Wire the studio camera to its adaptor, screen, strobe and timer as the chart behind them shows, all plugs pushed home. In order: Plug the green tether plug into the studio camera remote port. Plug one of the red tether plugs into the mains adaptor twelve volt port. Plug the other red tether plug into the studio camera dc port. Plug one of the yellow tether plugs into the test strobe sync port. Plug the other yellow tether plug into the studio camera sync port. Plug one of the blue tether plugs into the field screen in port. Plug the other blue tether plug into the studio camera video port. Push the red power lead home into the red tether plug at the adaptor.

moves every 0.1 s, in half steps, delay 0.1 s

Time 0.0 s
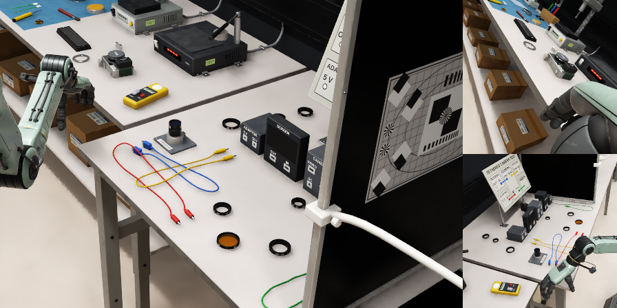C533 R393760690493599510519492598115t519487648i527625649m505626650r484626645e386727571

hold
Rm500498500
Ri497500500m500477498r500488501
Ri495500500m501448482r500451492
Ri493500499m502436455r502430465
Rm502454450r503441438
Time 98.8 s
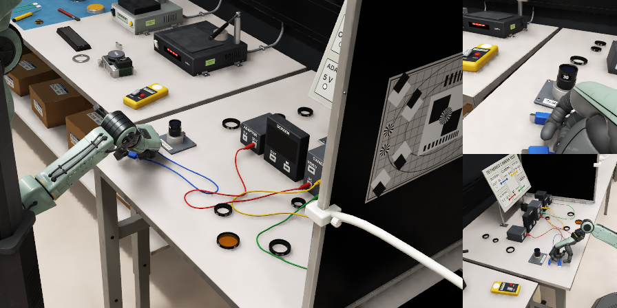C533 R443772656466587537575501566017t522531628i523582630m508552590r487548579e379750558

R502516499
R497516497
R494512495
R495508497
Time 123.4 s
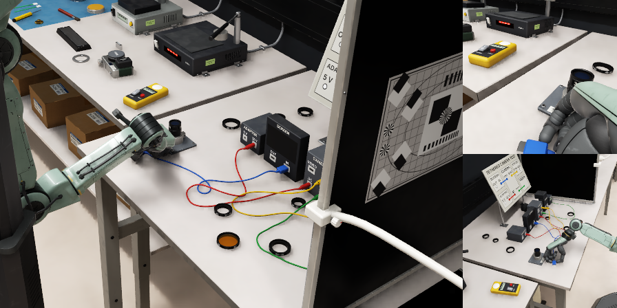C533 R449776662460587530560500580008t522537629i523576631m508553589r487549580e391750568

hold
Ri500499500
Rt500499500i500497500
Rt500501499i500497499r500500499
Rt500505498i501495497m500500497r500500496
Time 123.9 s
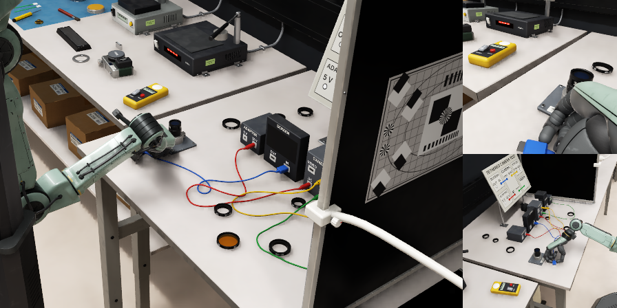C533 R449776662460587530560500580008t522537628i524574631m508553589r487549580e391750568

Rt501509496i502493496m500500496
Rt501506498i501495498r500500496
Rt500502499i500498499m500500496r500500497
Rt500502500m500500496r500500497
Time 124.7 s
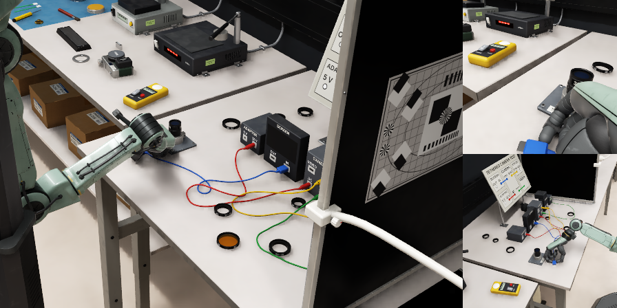C533 R449776662460587530560501580006t523538628i524574630m508553580r487550572e391750568

R500480500502504501500
R501460496503508503500
R507442488506516505500m500501499r500501499
R511430476507526508500i501496499
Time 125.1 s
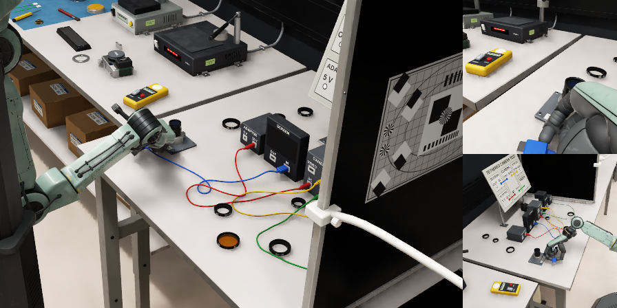C533 R450770661460585534564500577006t522538628i524574630m508553578r487550569e390750568

R521424465509534510500r500501499
R534430454511538509500t501505499m500500499
R549442448511540509500i501495498
R565458445511542507500t501506498i501494497r500500499
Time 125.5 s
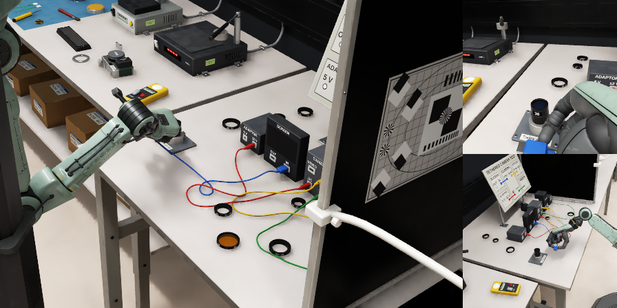C533 R458752652467579552585500553006t523538628i524574630m508554576r486551568e387750565

R576470446512542505500t501507497i501493496
R580480447511542503500t501508497i501492496
R582484448509542502500
R585488449507542502500
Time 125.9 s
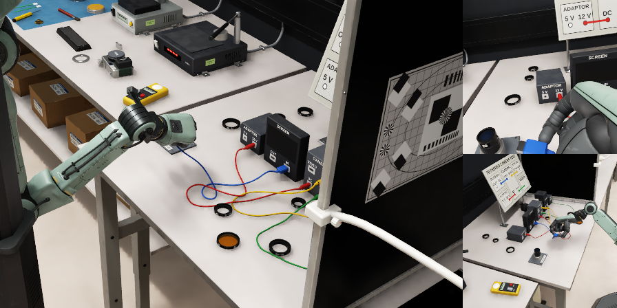C533 R473747642482573565596499528006t523539628i524574630m508554576r486551567e386750564

R585492449504542501500
R586494451502542499500
R588496453499544498500
R588498453498544499500
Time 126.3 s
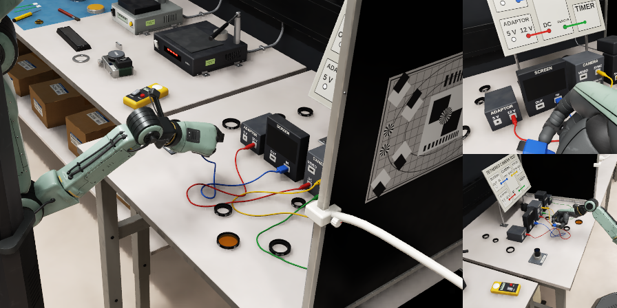C533 R496745630505571570600500492006t523539628i524574630m508554576r486551567e391750566

R587498455496542499500
R587500457494544500500
R588502459492544500500
R588504461492542502500
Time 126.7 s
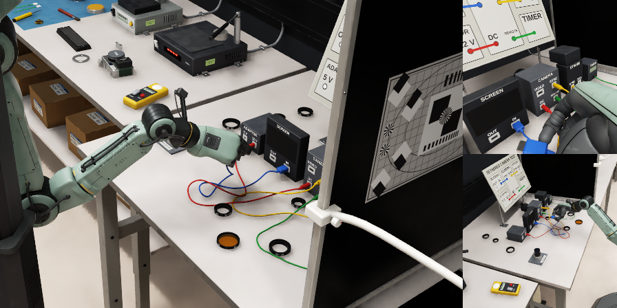C533 R513745621524573564594500465006t523539628i524574630m508554576r486551567e398749568

R589510463490544503500
R590520467487544504500
R589528475487542506500
R586536487488542508500
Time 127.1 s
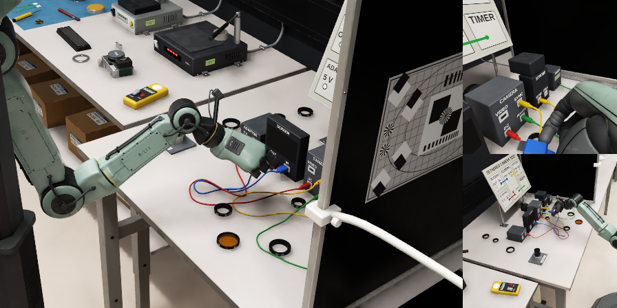C533 R534748612540578549578500437006t523539628i524574630m508554576r486551567e411746573

R578542495488540510500
R567540507490536509500
R552530514492528507500
R532518515493518504500
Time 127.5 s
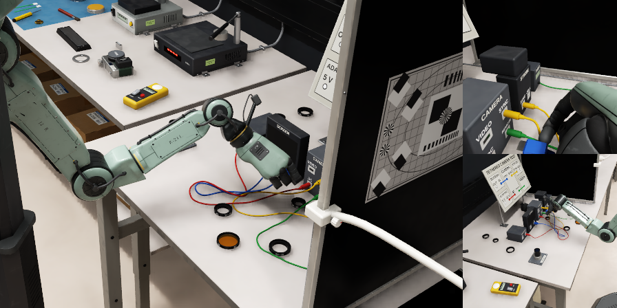C533 R550757611545583531557500418006t523539628i524574630m508554576r486551567e427739582

R516508512497510503500
R504502505498504501500t500507497i501493497
Rt500504498i501496498m500500499
Rt500503499i501497499
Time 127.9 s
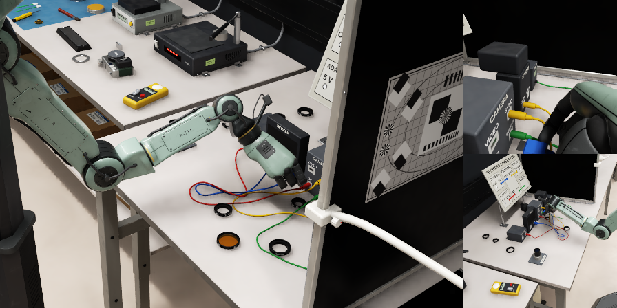C533 R553759613546585526552498415006t523539628i524574630m508554576r486551567e433735586

Rm500501500
R503500503m500500501r500500501
R508502506
R516502510501498502500
